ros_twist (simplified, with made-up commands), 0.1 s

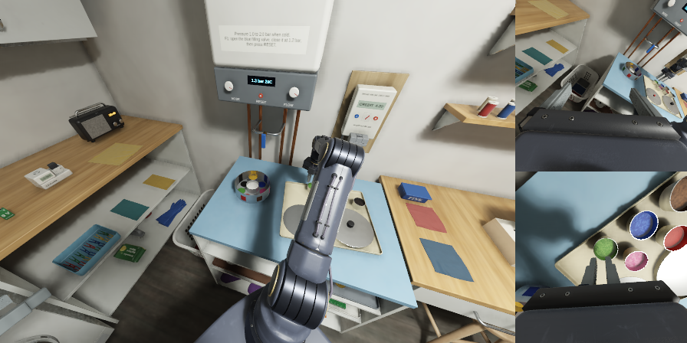R 329 -686 862, 0 0 -100, -99 -12 0, 15. L 395 230 1088, 58 -70 -41, -61 -71 35, 110. Base. Head -41 41. Camera 34 -57 1488, 56 -49 -66, -66 -75 0

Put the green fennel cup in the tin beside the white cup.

right_twist: {linear: {x: -0.025, y: -0.031, z: -0.020}, angular: {x: 0.05, y: -0.03, z: -0.09}}
right_gripper: {position: 0.012}
left_twist: {linear: {x: 0.000, y: 0.000, z: 0.000}, angular: {x: 0.00, y: 0.00, z: 0.00}}
left_gripper: {position: 0.110}
cmd_vel: {linear: {x: 0.000, y: 0.000}, angular: {z: 0.00}}
head: {pan: 0.00, tilt: 0.00}
